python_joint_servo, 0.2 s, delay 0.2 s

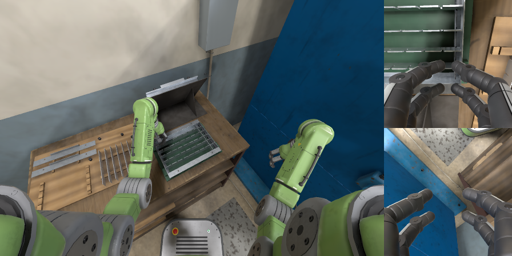R joints 35 -16 58 75 110 160 -3, 385 -410 107, 0 0 -100, 22 97 0, 40, tips 18 -28 146, 18 28 147, -18 28 147, -18 -28 147. L joints -2 7 29 82 109 161 48, 512 185 92, 1 -2 -100, -46 89 -2, 7, tips 19 12 146, 18 -12 147, -18 -12 146, -18 12 147. Torso joints 789. Base. Head 0 53. Camera 98 9 768, 60 0 -80, 0 -100 1
right.servo_j([0.614, -0.287, 1.005, 1.313, 1.915, 2.786, -0.044])
right.gripper.move(0.040)
right.move_thumb(0.018, -0.028, 0.146)
right.move_index(0.018, 0.028, 0.147)
right.move_middle(-0.018, 0.028, 0.147)
right.move_ring(-0.018, -0.028, 0.147)
left.servo_j([-0.035, 0.119, 0.506, 1.426, 1.910, 2.805, 0.844])
left.gripper.move(0.007)
left.move_thumb(0.019, 0.012, 0.146)
left.move_index(0.018, -0.012, 0.147)
left.move_middle(-0.018, -0.012, 0.146)
left.move_ring(-0.018, 0.012, 0.147)
torso.move(0.789)
base.move(0.000, 0.000, 0.000)
head.move(0.000, 0.933)

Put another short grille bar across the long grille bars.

right.servo_j([0.614, -0.286, 1.004, 1.314, 1.915, 2.786, -0.043])
left.servo_j([0.171, 0.006, 0.628, 1.411, 1.882, 2.816, 0.608])
left.move_thumb(0.019, 0.011, 0.147)
